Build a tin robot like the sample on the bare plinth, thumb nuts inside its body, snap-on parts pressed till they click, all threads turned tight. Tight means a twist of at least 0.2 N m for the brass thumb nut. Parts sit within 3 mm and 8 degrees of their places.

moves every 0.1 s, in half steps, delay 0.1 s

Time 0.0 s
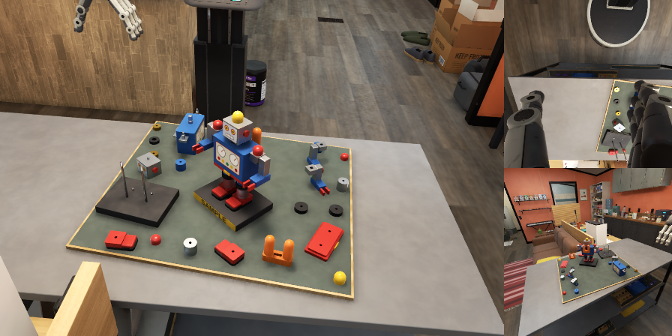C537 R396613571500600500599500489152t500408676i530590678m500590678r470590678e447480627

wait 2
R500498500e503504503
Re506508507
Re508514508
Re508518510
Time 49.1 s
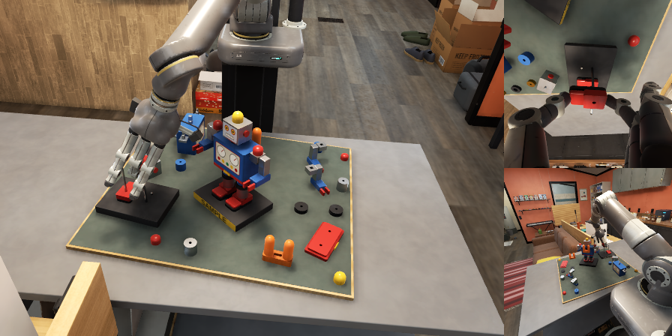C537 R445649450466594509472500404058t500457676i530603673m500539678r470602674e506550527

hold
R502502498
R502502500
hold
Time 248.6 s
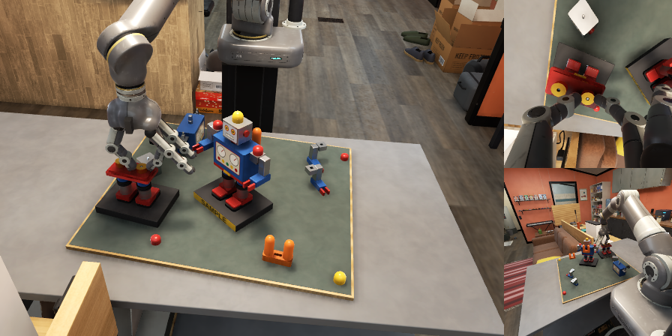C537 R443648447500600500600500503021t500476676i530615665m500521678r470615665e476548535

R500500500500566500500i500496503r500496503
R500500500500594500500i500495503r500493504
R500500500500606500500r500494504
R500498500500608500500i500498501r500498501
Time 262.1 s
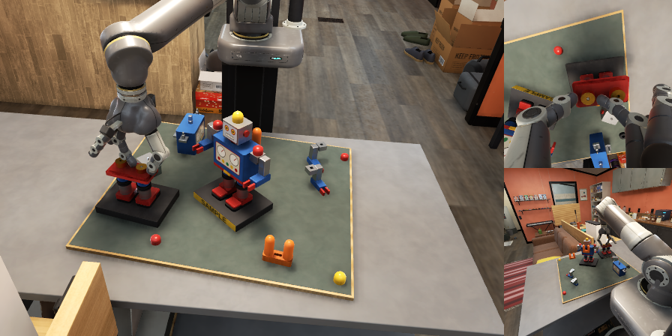C537 R443649447498600501411498545033t500470676i530616664m500526677r470618662e501556524

R499494504500494500500i500507494
R499488508500484500500m500506501r500501499
R503484516500468500500m500506501
R506484523500450500500m500503501
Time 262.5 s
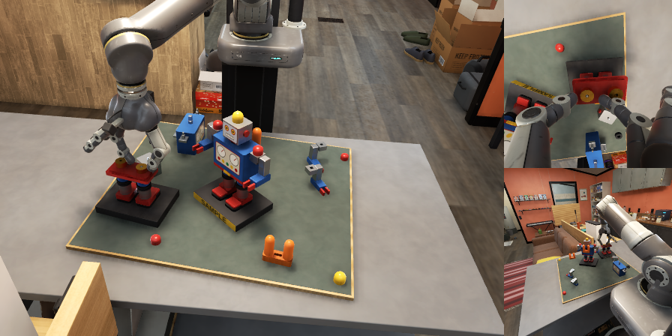C537 R443647448498600501407498537038t500469676i530624657m500531678r470624658e501555525

R504486524500432500500m500499500
R500490522502420500500m500497500
R494494513502414500500
R490496504500412500500
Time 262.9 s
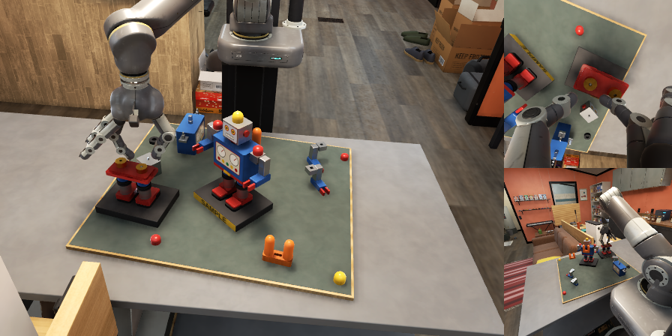C537 R443644453498600500401498483038t500469676i530624657m500530678r470624657e500547530

R488496500500412500500
R488496498502412500500
R488498498502414500500
R488498498500414498500
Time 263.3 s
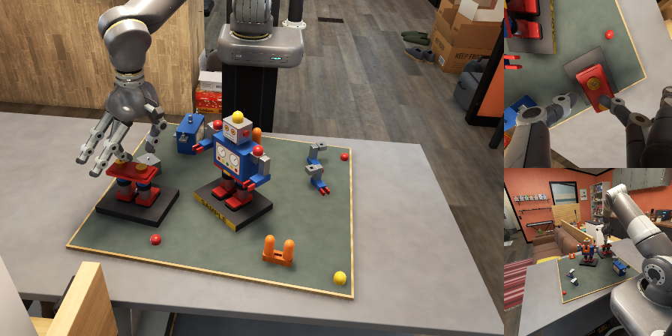C537 R441644453499600499434498425037t500469676i530624657m500529678r470624657e493544533

R488496498500412498500
R488496498500412500500
R488496498500412500500
R488498498500414500500
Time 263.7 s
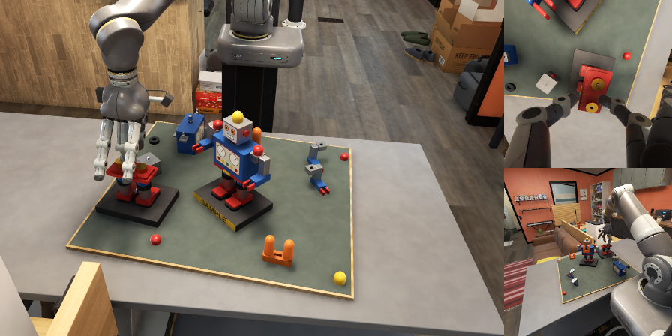C537 R438643453500600499496499400037t500469676i530624657m500529678r470624657e486543535

R488498498500414502500
R488498498500412502500
R487496496502412500500e478510502
R488496498502412500500
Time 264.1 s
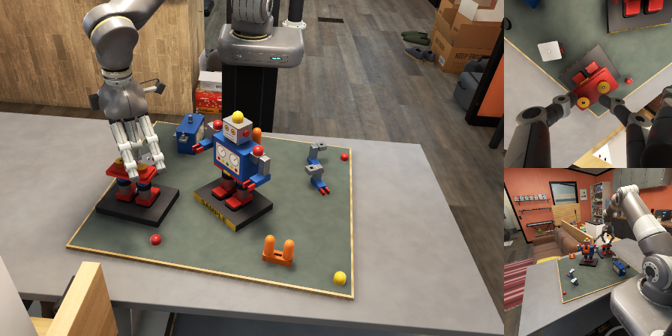C537 R435642452500600499560499420037t500469676i530624657m500529678r470624657e479544537

R488498498500412500500
R488498498500414500500
R488498498500414500500
R489498498500414500500
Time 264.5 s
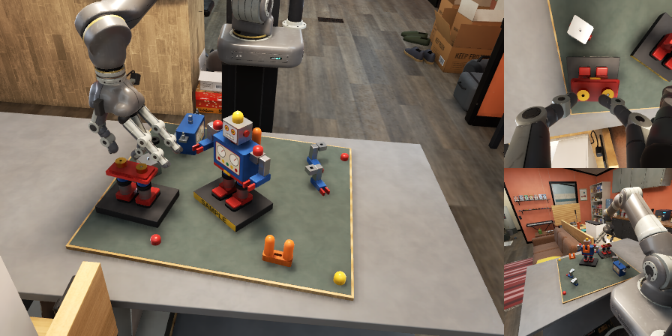C537 R433642452500600500597500475037t500469676i530624657m500529678r470624657e474545537

R489496498500422500500
R489496498500434500500
R494500499500452500500
R498502498500472500500
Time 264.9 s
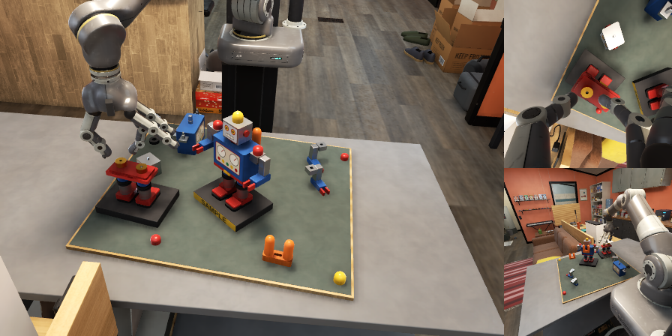C537 R430641451500600500595500531037t500469676i530624657m500529678r470624657e469547538

R498500500498488500500
R498498500
R500498500500500500500
hold
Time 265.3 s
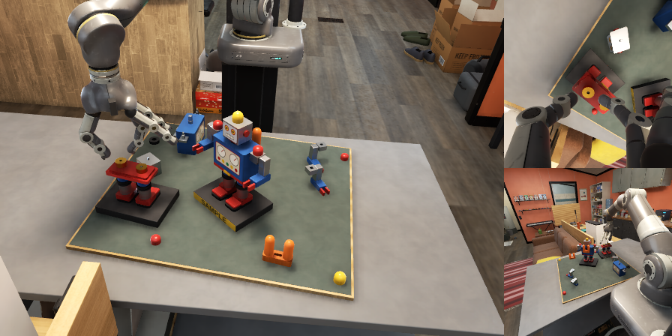C537 R430641451500600499592500539037t500469676i530624657m500529678r470624657e468547539

hold
hold
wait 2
R500506500t500502500m500496499
R500512502t500507498i500496503m500488496r500496504
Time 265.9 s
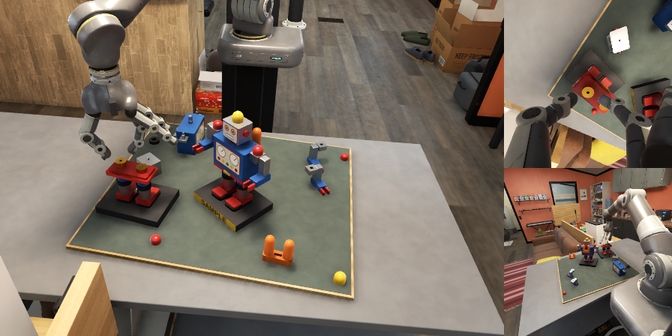C537 R430641451500600500592500539037t500469676i530624657m500529678r470624657e469547539

R500520502t500503500i500499500m500495499r500499500
R500526500t500509498i500495504m500488497r500496504
R500526500t500498501i500503498m500506502r500503498
R500522500i500503498m500506502
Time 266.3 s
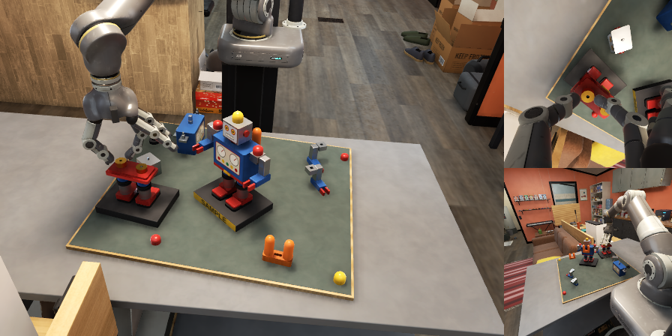C537 R430646451500600500592500539021t500475675i530621660m500519676r470622659e468549538

R500514500500500502500m500509502
R500508500m500504501
R500504500
R500502502
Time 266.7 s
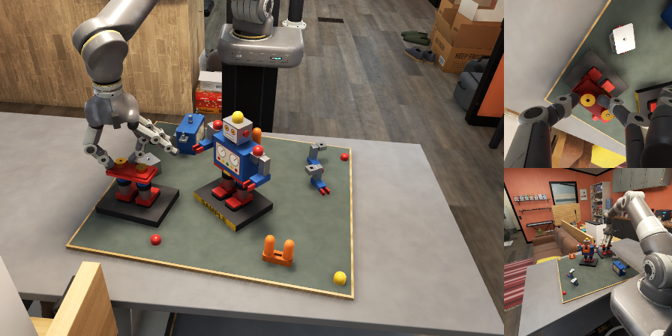C537 R430649451499600500592500539032t500472676i530623658m500527678r470624657e468550537

Ri500502498
Rt500498500
hold
R500498500
R500496500t500499501m500500501
R500496500
hold
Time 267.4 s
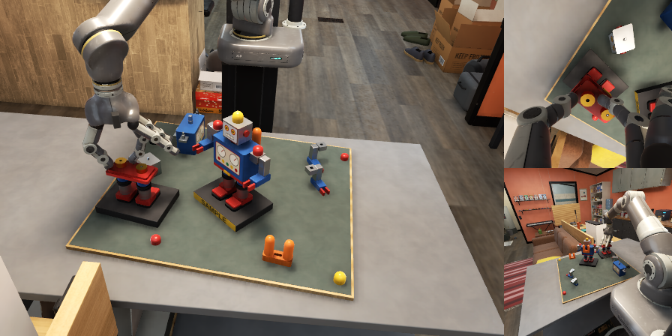C537 R430649451500600500592500539034t500470676i530623659m500527678r470625657e468549538

Rt500501500
Rm500500499
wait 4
R500498500t500506499i500502498m500496500
R500498500500500498500
Rt500506500
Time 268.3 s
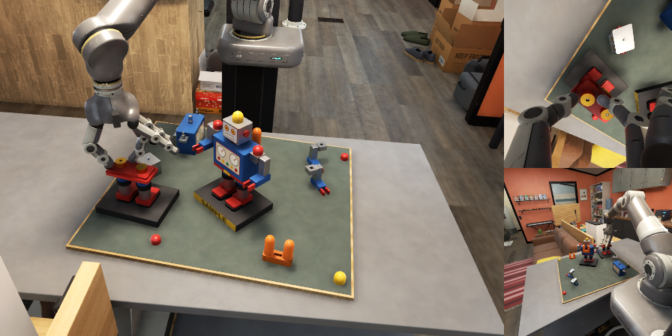C537 R430648451500600500592500539032t500471676i530623659m500527678r470625657e468549538

Rt500505500m500496500
Rt500501500m500496500
Rt500499500m500496500
Rt500503499m500498499
Rt500507498i500500499m500493497r500496504
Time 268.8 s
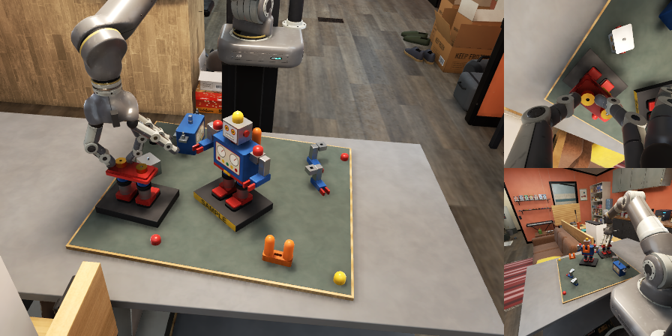C537 R430648451500600500592500539023t500475676i530622659m500521678r470625657e468549538

R500500500500506500500t500511497i500496504m500488496r500493506
R500500500500544500500t500511496i500492506m500487495r500493506
R502500500500582500500i500492506r500492506
R502500500500600500500t500510497i500492506r500492506
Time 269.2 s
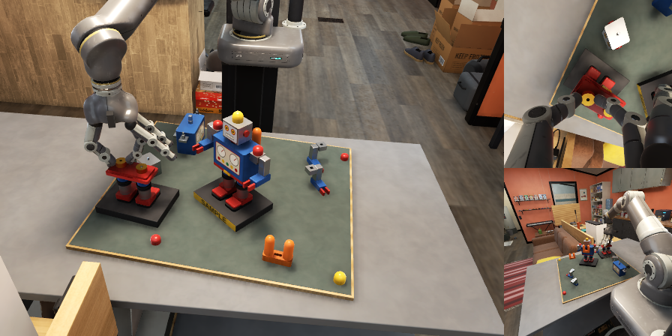C537 R430648451500600500599500517020t500478676i530615665m500521677r470618662e468549537

R502500500500604500500i500492505m500487496r500492506
R502500498500606500500i500493504r500492505
R500500498500606500500r500492505
R500500498500606500500i500494503r500492505
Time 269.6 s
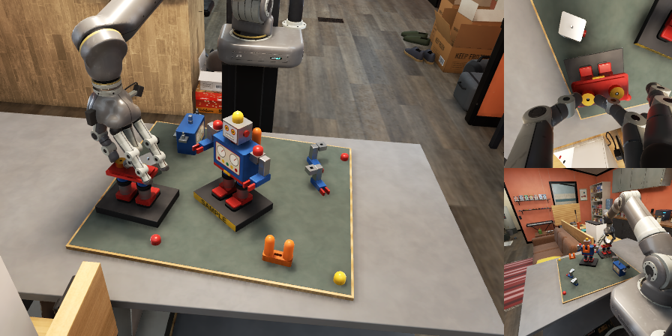C537 R430648451500600500581500441020t500478676i530606671m500521677r470608669e473549535

R500500498500606500500i500493504m500487495r500492505e528506485
R500500498500604500500
R500500498500604500500i500494503r500497501
R500500498500606500500
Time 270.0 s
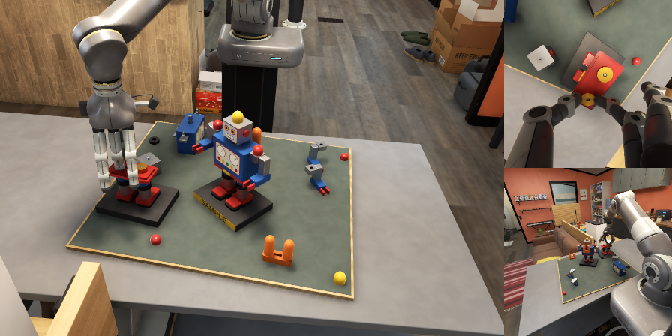C537 R430648451500600500512500401020t500477676i530599675m500520677r470600674e478550532

R500500498500606500500r500499500
R498500498500606500500i500498501r500496501
R498500500500606500500
R498500500500606500500
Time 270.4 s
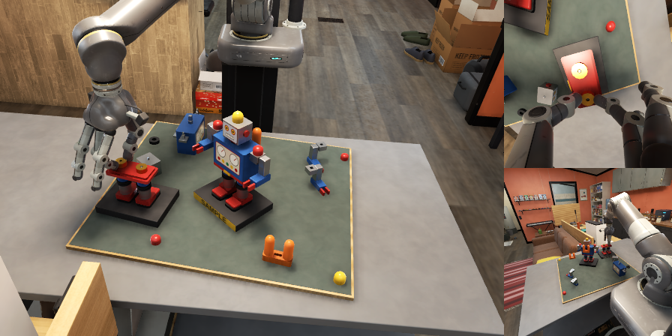C537 R430648451500600500436500423020t500477676i530596676m500520677r470597675e483552530

R498500500500606500500
R498500500500604502500
R498500500500604502500
R498500500500606500500e526516488
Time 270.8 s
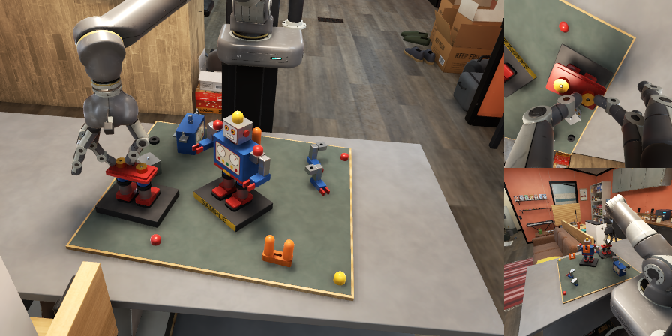C537 R430648451500600500400500494020t500477676i530595676m500520677r470595676e488555527

R498500500500606500500
R498500502500606502500
R498500502500606502500
R500500502500606500500
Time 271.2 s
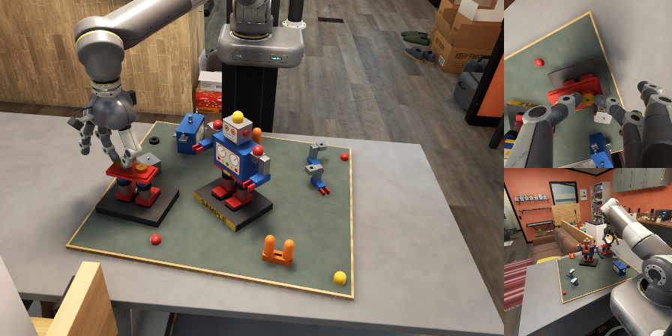C537 R430648451500600500428500569020t500477676i530595676m500520677r470595676e493558524

R500500502500604500500
R500500502500604500500
R500500502500606500500e522530484
R500500502500606500500
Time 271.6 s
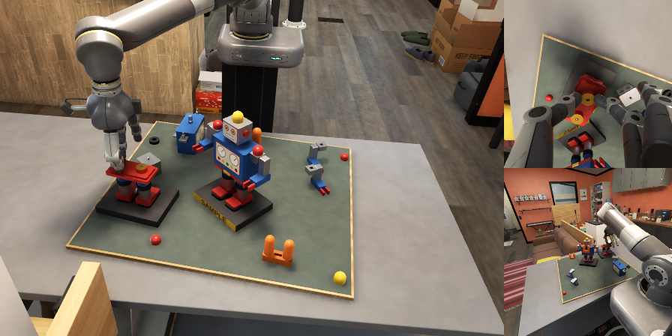C537 R430648451500600500501500600020t500477676i530595676m500520677r470595676e497563521

R500498500500602500500
R500498500500564500500
R500500500502522500500
hold
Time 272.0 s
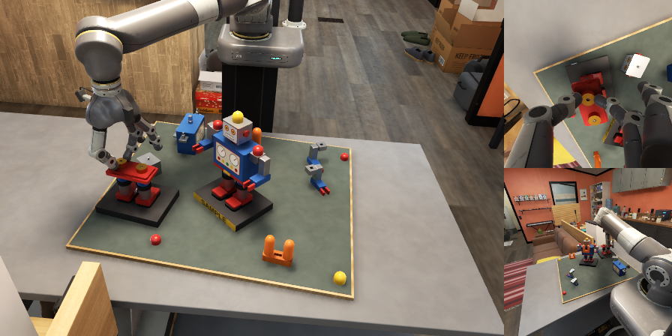C537 R430648451500600500557500582020t500478676i530595676m500521677r470595676e501568519

hold
R500498502t500508497m500489496r500499501
Rt500503499m500496499r500499500
R500496500t500499500m500501500r500500499
R500496500500492500500t500498500m500502500r500501500
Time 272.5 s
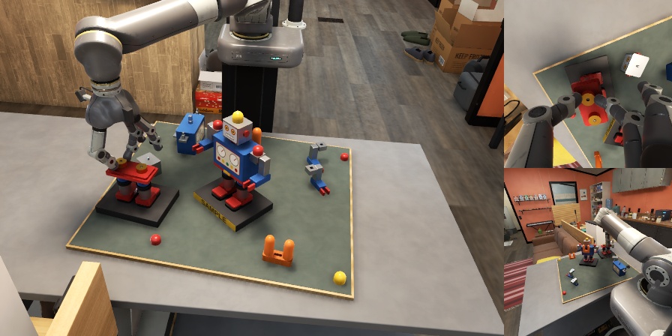C537 R430648451501600500557499582021t500477676i530595676m500521678r470594676e501568519

R500496502500456500500t500497500m500503500r500501500
R500496502500416500500t500496500m500504500
R500496500500398500500t500495500i500513493m500504500r500513493
R500496498500394500500t500495499i500517491m500502500r500520489
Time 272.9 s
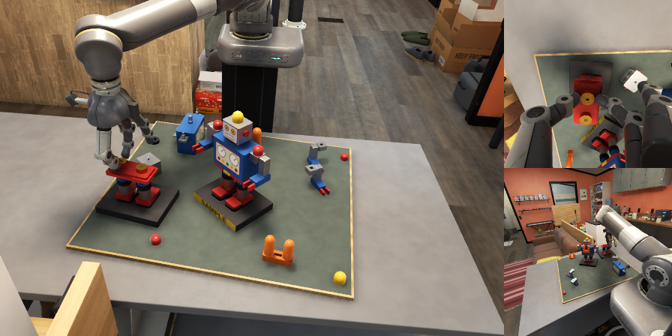C537 R430647451500600501517499599028t500474676i530595676m500525678r470596676e499565520

R500496500500394500500t500497500i500517490m500501500r500520488
R500496500498394500500t500499500i500514490r500516489
R500496500500396500500r500510492
R500498500500396500500i500508494r500507494
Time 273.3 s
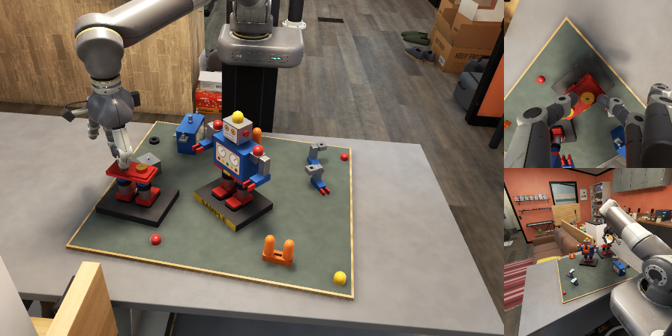C537 R430647451500600500439500579033t500470676i530613667m500526678r470619662e495559523

R500498498500396500500i500506495e482484511
R502500500500394500500i500505495
R500500500500394500500i500505496r500501499
R500500500500396500500
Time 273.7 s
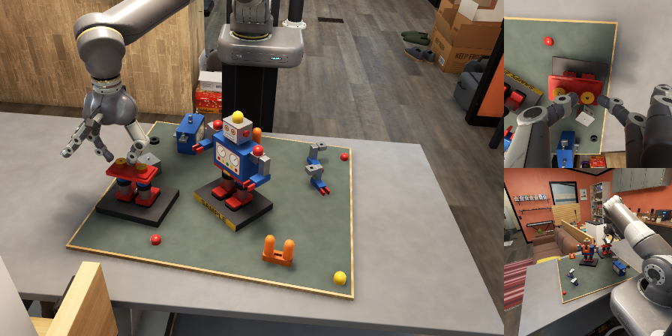C537 R430647451499600500401499510033t500470676i530616664m500526678r470624658e491555526

R500498500500396500500i500504496
R502500500502396500500i500505496
R500498500500396500500i500504496
R500500500500394500500
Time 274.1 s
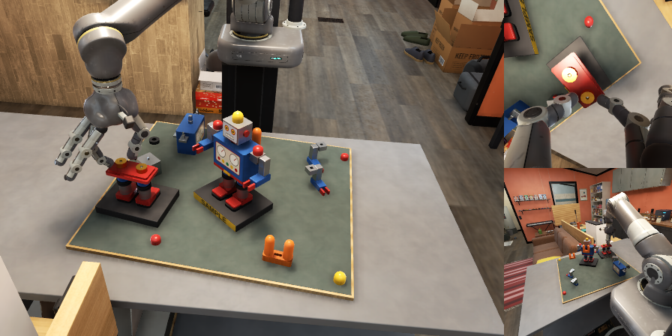C537 R430647451499600500424500435033t500470676i530622659m500526678r470624657e486552529

R500500502500394500500i500502498
R502500500500396500500e483494509
R500502500502396500500
R500504502502396500500
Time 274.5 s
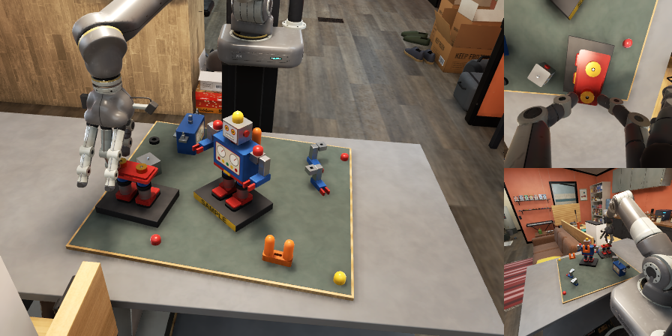C537 R430647451500600500495500400033t500470676i530624657m500526678r470624657e481550532

R500504502500396500500
R500502502500396500500
R500502500500396500500
R500504498500396500500
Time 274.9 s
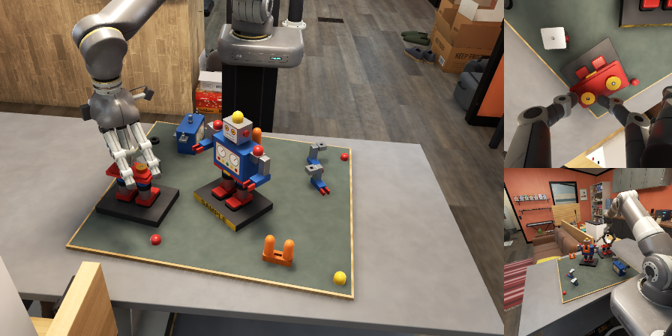C537 R430647451500600500569500428033t500470676i530624657m500526678r470624657e476549534

R498504500500396500500
R500502502500402500500
R500502502500440500500
R500500500
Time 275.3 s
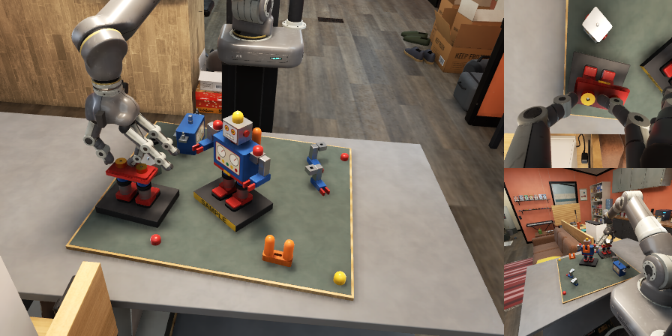C537 R430648451500600500600500494033t500470676i530624657m500527678r470624657e471549536

hold
hold
R500500500500500500500
hold
hold
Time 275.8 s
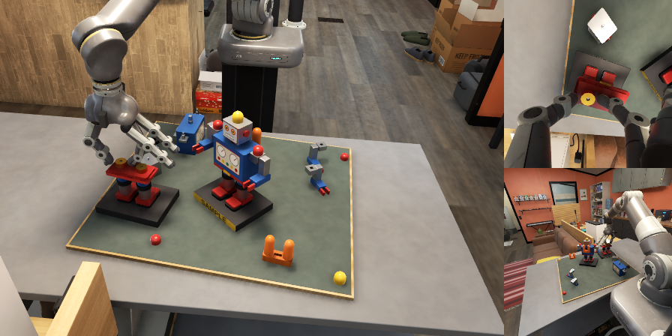C537 R430648451500600500600500497033t500470676i530624657m500527678r470624657e470549537

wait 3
Rt500505500m500495500
hold
Rt500505500
Rt500505500m500495500
Rt500505500m500499500
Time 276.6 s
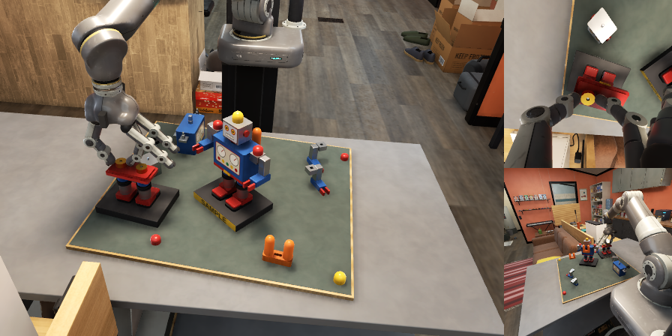C537 R430648451500600500600500497024t500475676i530624657m500522678r470624657e470549537

Rt500501500m500499500
Rt500504498i500498502m500493497r500498502
Rt500507497i500493506m500487495r500493506
R502500500502508500500t500509496m500485494
R502500500500544500500i500492506m500486495r500492506
R500500500500582500500t500509497i500492506m500486495r500492506
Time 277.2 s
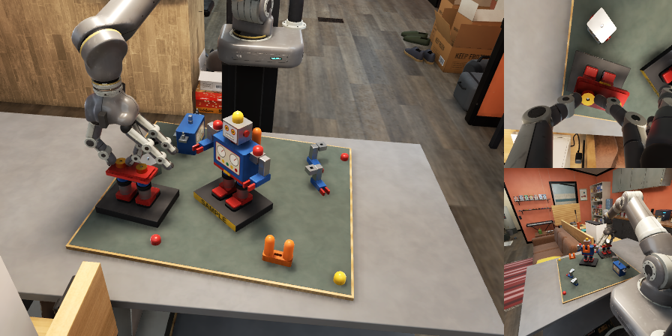C537 R430648451500600500600500495021t500477676i530619661m500521677r470619662e470550536

R502498500500600500500i500492506r500492506
R500500498500606500500i500492505r500492505
R500500500500606500500i500492505r500492505
R500500500500606500500i500492505r500492505
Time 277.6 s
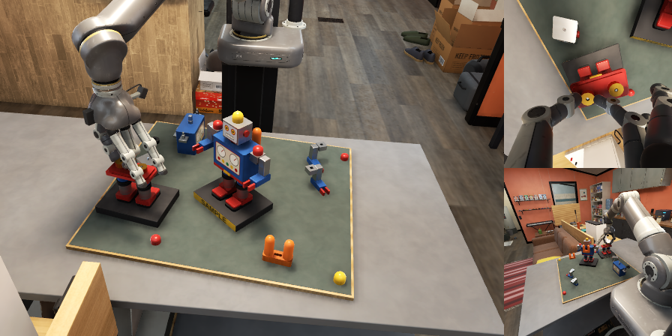C537 R430648451500600500572500431020t500477675i530610668m500520677r470610668e474550534

R500500500498606500500i500492505r500492505e528502487
R500498500498606500500i500492505r500492504
R500498498500606500500
R500500498500606500500
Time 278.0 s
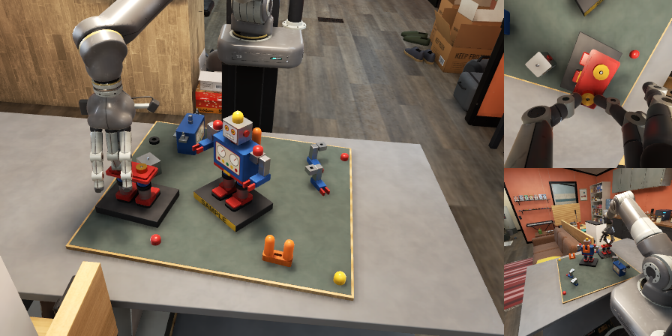C537 R430648451500600500498500400020t500477675i530601674m500520677r470601674e480551532

R500498500500606500500i500499500r500496501
R500500500500606500500
R500500500500608500500
R500498500498606500500i500498500m500487496
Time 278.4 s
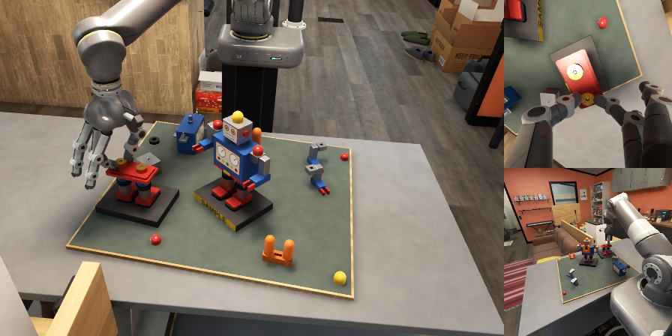C537 R430648451500600500426500433020t500477676i530598675m500520677r470595676e485553529

R500500500500606500500
R500500500500606500500i500497501
R500500498500606500500e528518483
R500500500500606500500
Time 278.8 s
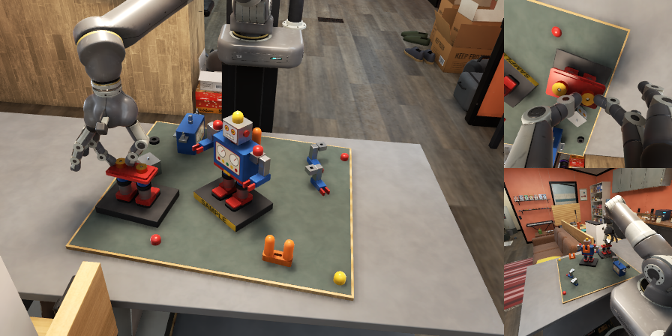C537 R430648451500600500400500509020t500477676i530595676m500520678r470594676e489555526

R500500500500606502500
R500500500500606502500
R500500500500606500500
R498500500500606500500
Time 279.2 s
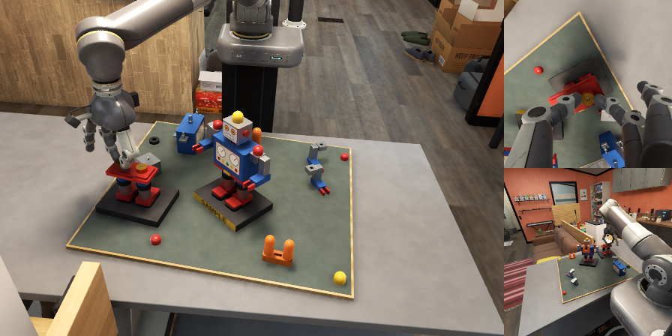C537 R430648451500600500439500579020t500477676i530594676m500520678r470594676e495560523

R500500500500606500500
R500500500500606500500
R500500500500606500500
R500500500500606500500e518534487
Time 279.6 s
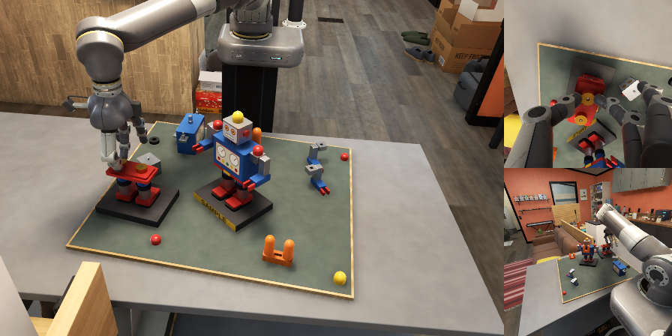C537 R430648451500600500517500599020t500477676i530594676m500521678r470594676e499565520

R500500500500606500500
R500500500500602500500
R500500500500566500500
hold
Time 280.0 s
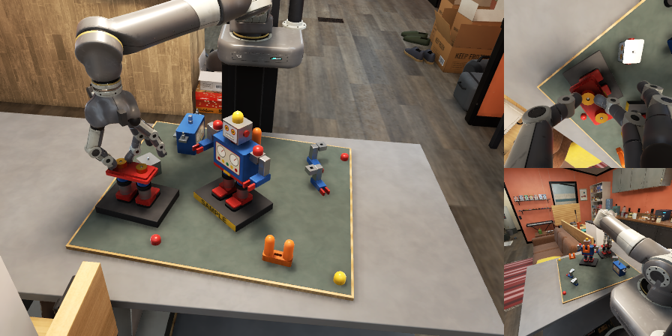C537 R430648451500600500583500556020t500477676i530594676m500521678r470594676e503572518

R500498500500502500500
hold
Rt500507498m500488496
Rt500503499m500496498
Rt500499500m500501500
R500496500t500498500m500502500
R500496500500496500500t500497500m500503500
